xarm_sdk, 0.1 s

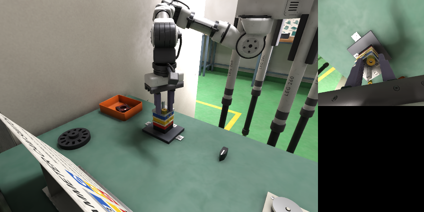R 691 69 108, 0 0 -100, 100 -2 0, 32. Base. Camera 945 510 390, -41 -78 -47, -88 48 -1
arm.set_servo_cartesian([691.2, 69.1, 108.0, -179.9, 0.2, 88.9])
arm.set_gripper_position(250)
base.move(0.0, 0.0, 0.0)

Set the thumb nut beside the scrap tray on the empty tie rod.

arm.set_servo_cartesian([691.2, 69.1, 114.0, -179.9, 0.2, 88.9])
